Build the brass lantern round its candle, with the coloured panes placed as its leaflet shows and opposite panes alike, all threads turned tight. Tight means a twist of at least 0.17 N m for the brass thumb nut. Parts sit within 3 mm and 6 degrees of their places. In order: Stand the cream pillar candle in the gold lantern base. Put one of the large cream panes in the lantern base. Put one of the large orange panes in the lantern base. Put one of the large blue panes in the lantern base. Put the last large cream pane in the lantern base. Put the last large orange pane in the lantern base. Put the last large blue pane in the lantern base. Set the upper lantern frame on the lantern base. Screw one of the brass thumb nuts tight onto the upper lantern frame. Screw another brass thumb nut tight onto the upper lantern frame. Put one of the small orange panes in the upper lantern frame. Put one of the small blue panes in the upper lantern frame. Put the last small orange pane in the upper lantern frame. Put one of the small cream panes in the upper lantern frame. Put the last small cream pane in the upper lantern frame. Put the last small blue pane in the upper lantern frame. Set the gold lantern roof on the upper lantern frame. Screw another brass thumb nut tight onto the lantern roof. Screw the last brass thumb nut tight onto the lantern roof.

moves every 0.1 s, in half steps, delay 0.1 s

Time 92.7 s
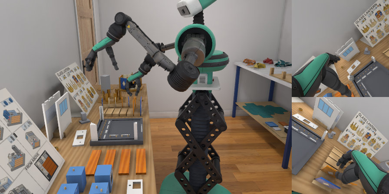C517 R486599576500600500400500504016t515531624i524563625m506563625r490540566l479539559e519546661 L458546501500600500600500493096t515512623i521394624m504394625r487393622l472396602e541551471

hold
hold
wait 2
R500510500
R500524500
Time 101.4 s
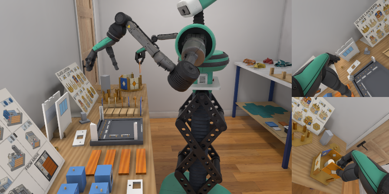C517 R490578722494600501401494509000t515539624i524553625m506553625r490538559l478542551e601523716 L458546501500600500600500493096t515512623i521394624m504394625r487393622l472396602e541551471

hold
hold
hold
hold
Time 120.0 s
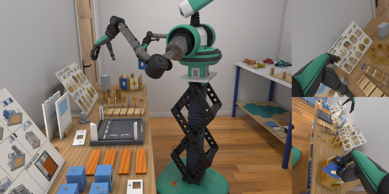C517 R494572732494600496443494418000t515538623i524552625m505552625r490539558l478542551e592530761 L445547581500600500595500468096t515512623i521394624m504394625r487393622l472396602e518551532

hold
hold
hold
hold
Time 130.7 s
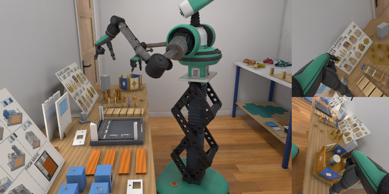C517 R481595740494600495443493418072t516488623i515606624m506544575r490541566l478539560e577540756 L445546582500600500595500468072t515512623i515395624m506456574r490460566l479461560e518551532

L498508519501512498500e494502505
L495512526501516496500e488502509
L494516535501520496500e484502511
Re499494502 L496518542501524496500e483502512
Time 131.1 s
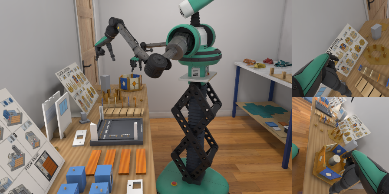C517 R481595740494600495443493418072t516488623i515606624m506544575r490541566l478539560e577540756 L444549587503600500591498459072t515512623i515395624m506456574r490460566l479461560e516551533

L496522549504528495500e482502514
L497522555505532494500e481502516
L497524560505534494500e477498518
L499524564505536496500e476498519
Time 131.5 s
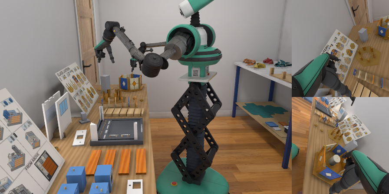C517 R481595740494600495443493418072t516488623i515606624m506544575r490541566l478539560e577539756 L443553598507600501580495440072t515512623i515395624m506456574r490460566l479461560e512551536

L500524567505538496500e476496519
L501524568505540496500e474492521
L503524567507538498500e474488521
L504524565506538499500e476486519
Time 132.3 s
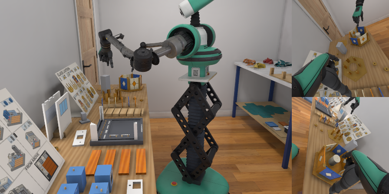C517 R481595740494600495443493418072t516488623i515606624m506544575r490541566l478539560e577539756 L444564626511599501536497407072t515512623i515395624m506456574r490460566l479461560e501545546

L497522538505526504500e481474516
L494520531505522504500e485474514
L492520524502520504500e486472512
L488516516502516504500e487470510
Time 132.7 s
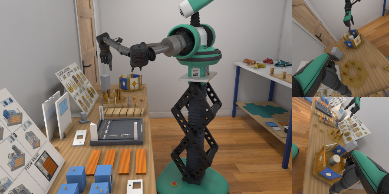C517 R481595740494600495443493418072t516488623i515606624m506544574r490541566l478539560e577539756 L443569634509600501517499402072t515512623i515395624m506456574r490460566l479461560e496540549

L486516509502514504500e488470509
L484512505501512506500e492474507
L483512500501508506500e492476507
L482508497501506506500e499480502
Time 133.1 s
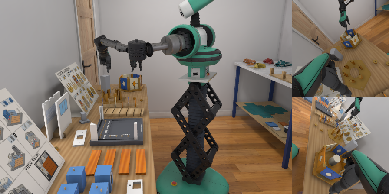C517 R481595740494600495443493418072t516488623i515606624m506544574r490541566l478539560e577539756 L440572636505600500507500400072t515512623i515395624m506456574r490460566l479461560e494534552

L484508495501504506500e499484502
L486504495501504506500e499484502
L488506493499504504500e500486500
L491502496499502504500e500488500
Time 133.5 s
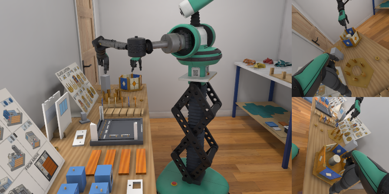C517 R481595740494600495443493418072t516488623i515606624m506544574r490541566l478539560e577539756 L436574635502600501504501400072t515512623i515395624m506456574r490460566l479461560e493530552

L494502498e500496500
Le500494500
hold
hold
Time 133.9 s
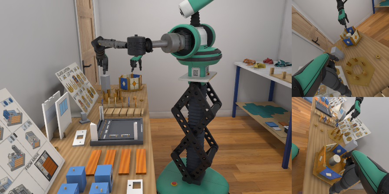C517 R481595740494600495443493418072t516488623i515606624m506544574r490541566l478539560e577539756 L435574634500600500503500400072t515512623i515395624m506456574r490460566l479461560e493528553

hold
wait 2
L501520498t500497501i500508502
L501546498t500492502i500514502
R500500500 L500576500t500489501i500516501
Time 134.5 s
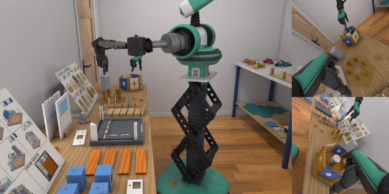C517 R481595740494600495443493418072t516488623i515606624m506544574r490541566l478539560e577539756 L435577634500600500503500400068t515511623i515399625m506456574r490460566l479461560e493528552

L500594500t500489501i500512500
L502600501t500490500i500510500
L502592501t500490500i500512500e498526509
L501572498t500490500i500512500e494516511
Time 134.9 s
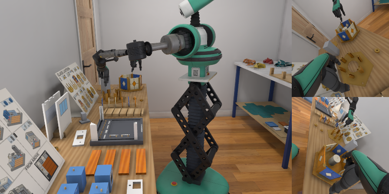C517 R481595740494600495443493418072t516488623i515606624m506544574r490541566l478539560e577539756 L435597634501600500503500400046t515497625i515416626m506456574r490460566l479461560e493535554

L501548498t500490500i500511500e498512506
L501524498t500491500i500505500
L500506500t500491500i500505500
Lt500491500
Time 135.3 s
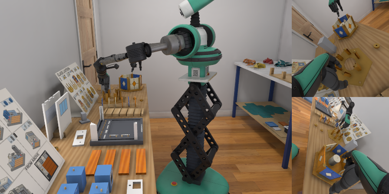C517 R481595740494600495443493418072t516488623i515606624m506544574r490541566l478539560e577539756 L435606634500600500503500400029t515485625i515427626m506456574r490460566l479461560e492538555

Lt500499499i500505499
Lt500489498i501514497m500500498r500500498l500500498
Lt500496500i499500500m500500501r500500499l500501500
Lt500493499i500504499m500500499l500500499
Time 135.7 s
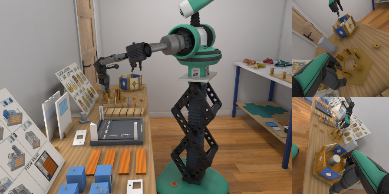C517 R481595740494600495443493418072t516488623i515606624m506544574r490541566l478539560e577539756 L435606634500600500503500400015t515477624i516437624m506456573r490460565l479461559e492538555

Lt500501500i499493501m500500501r500500501l500500501
hold
Lt500502501
R500496500t499508502i500497501
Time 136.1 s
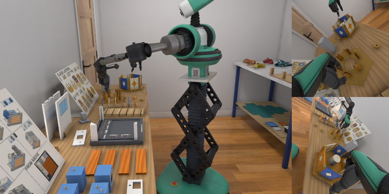C517 R481595740494600495443493418072t516488623i515606624m506544574r490541566l478539560e577539756 L435606634500600500503500400016t515475624i515432625m506456574r490460566l479461559e492538555

R500480500t499514502i500492502
R499460494t500516501i500489501
R491442476500502500500t500512500i500488501
R481436451500506500500t500509500i500488500
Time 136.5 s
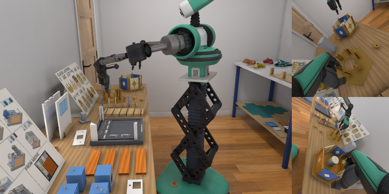C517 R481590740494600495443493418052t515503625i515596625m506544574r490541566l478539560e578538756 L435606634500600500503500400017t515476625i515431625m506456574r490460566l479461560e492538555

R469454422501512498500t500511500i500488500e482474494
R459482397502516497500t500514500i500489500e468482486
R455496384502516497500i500489500e458486479
R455500384500516497500t500509500i500488500e450488473
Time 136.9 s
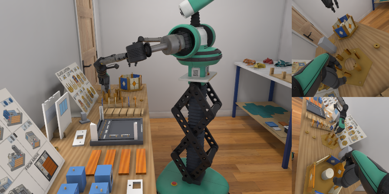C517 R473582722496600497435495424031t515516625i515581625m506544574r490541566l478539560e573533755 L435606634500600500503500400017t515476625i515431625m506456574r490460566l479461560e492538555

R453500385501516498500t500500499i500496500e444486465
R455502386501516498500t501512497i501487497m500500498r500500498l500501498e443486460
R456504385501516498500t500502500i500496500m500499500r500499500l501500500e439484452
R456510385501518498500t500505499i500493499m500500499l501500500e437488443
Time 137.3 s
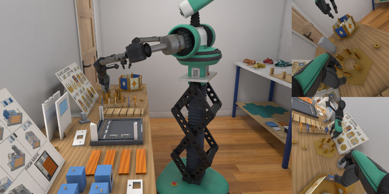C517 R464582697498600498426497432016t515525623i516569624m506544573r490541565l478539559e561530747 L435606634500600500503500400017t515476625i515431625m506456574r490460566l479461560e492538555

R455514386501518498500t501514497i502485496m500500498r500500498l500500498e435490434
R454520388500516500500t500501500i500498500m500501500r500500501l500501500e438492426
R457538393501514498500t499495502i499506502l500500501
R462552407501514498500m500500502r500500502
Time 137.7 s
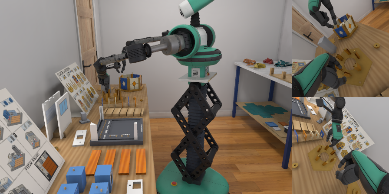C517 R454586673500600499419499442006t516532623i516561624m506544573r490540565l479539558e547528733 L435606634500600500503500400017t515476625i515431625m506456574r490460566l479461560e492538555

R475574436500510500500t500495501
R486580465500506503500
R494568488
R498548499e497520488
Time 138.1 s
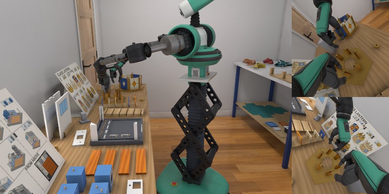C517 R449601660500600500415500447017t515524624i515569626m506544574r490540566l479539560e539534719 L435606634500600500503500400017t515476625i515431625m506456574r490460566l479461560e492538555

R500526503500500500500
hold
hold
hold
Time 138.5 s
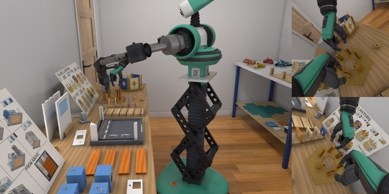C517 R449606660500600500415500447017t515524624i515569626m506544574r490540566l479539560e538537717 L435606634500600500503500400017t515476625i515431625m506456574r490460566l479461560e492538555

hold
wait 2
R503514500 L498510503
R506528499 L495522506
R504538501 L496532505
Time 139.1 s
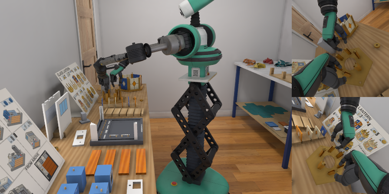C517 R449608660500600500415500447017t515524624i515569626m506544574r490540566l479539560e539538717 L434608635500600500503500400017t515476625i515431625m506456574r490460566l479461560e492538556

R502538501 L498536503
R500538500 L500534500
R500532500 L500528500
R500518500
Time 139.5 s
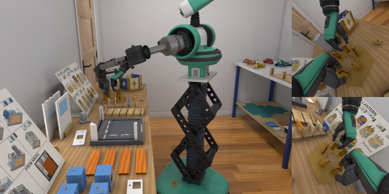C517 R450616660500600500415500447017t515524624i515569626m506544574r490540566l479539560e539542716 L434615635500600500503500400017t515476625i515431625m506456574r490460566l479461560e491541558

R500506500 L500504500
R502500501
hold
hold
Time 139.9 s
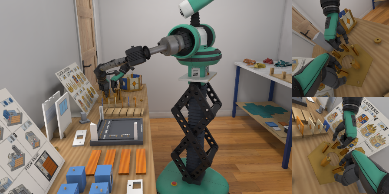C517 R450618660500600500415500447017t515524624i515569626m506544574r490540566l479539560e539544715 L434616635500600500503500400017t515476625i515431625m506456574r490460566l479461560e491542559

hold
Rt500505500i500493500 Lt500494500i500504501
hold
Rt500505500i500493499 Lt500494500i500505500
Rt500504500i501493500 Lt500495500i501507500
Rt500504500i501494500 Lt500495500i501507500
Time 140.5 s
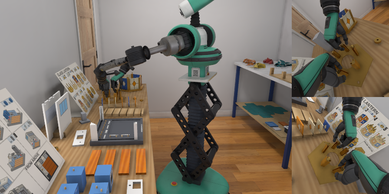C517 R450618660500600500415500447009t515529624i515563626m506544574r490540566l479539560e539544715 L434616635500600500503500400010t515470625i515434626m506456574r490460566l479461560e491542559

Rt500504500i501495500 Lt500495500i501506500
Rt500504500i501493500 Lt500495500i501507500
Rt500504500i500499500 Lt499495500i500507500
Rt500504500i500499499 Lt500495499i500502499
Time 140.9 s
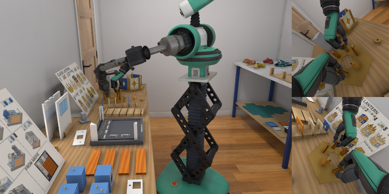C517 R450618660500600500415500447002t515533624i516558626m506544574r490540566l479539560e539544715 L434616635500600500503500400001t515465625i516441626m506456574r490460566l479461560e491542559

Rt500505500i500499498 Lt500493497i501509496m500500499r500500499l500500499
Rt499501500i500498499 Lt502486494i503515493m500500497r500500497l500500497
Rt500509497i502483495m500500499r500500499l500500499 Lt502481492i504521491l501500497
Rt502518493i505473490m500500497r500500497l501500497 Lm500500497r500500497
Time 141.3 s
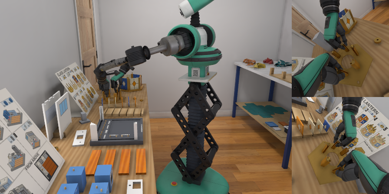C517 R450618660500600500415500447000t515536625i516558627m506544574r490540566l479539560e539544715 L434617635500600500503500400000t515463624i516443626m506456573r490460565l478461558e491542559

Rt502524489i506467485 Lt500490497i502513496m500500497r500500497l501499498
Rt503525489i506470486m500500497r500500497l501501497 Lm500500497l501500498
Rm500500497r500500497l501500497 Lt501487496i503515495m500500497r500500497l500500498
Rm500500497 L501498498t501484494i503518493m500500497r500500497l500500498
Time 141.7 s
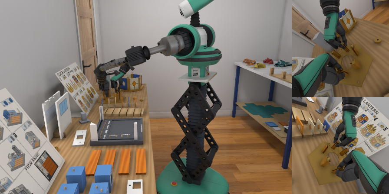C517 R449618660500600500415500447000t516537624i516554626m506544571r490540563l479539557e539544715 L434617635500600500503500400000t516463624i516444626m506456569r490460561l479460555e491542559

Rm500500497r500500497l500500498 Lt501486495i503515494m500500497l500500498
Lt500490496i501513495m500500497r500499497l500499498
Rm500500497r500501497l500500498 Lt501486495i503517493m500500497l500499498
Lt500488496i501514494
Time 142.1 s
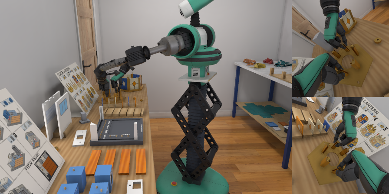C517 R449618660500600500415500447000t516537624i516554626m506544567r490540560l479539554e539544715 L434616635500600500503500400000t516462624i517444626m506456566r491460558l479460553e491542559

Rt502525489m500500497r500501498l500501498 Lt501486495i503517493m500499498r499499499l500499499
Lt501483494i503519492
Lt502481493i504521491r499499499
Rm500501498r500501499l500501499 Lt501479491i503524489r500498499
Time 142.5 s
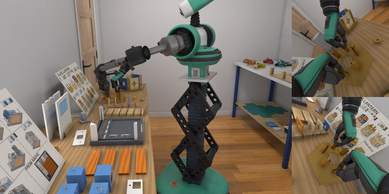C517 R450618660500600500415500447000t516537624i516554626m507544564r490541557l478540552e539544715 L434617635500600500503500400000t516462624i519444626m506455563r490458557l478459551e491542559

Lt501477490i503526487
hold
Rr499501499
Lt502477490
hold
Lr500503501
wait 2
Lr500502501
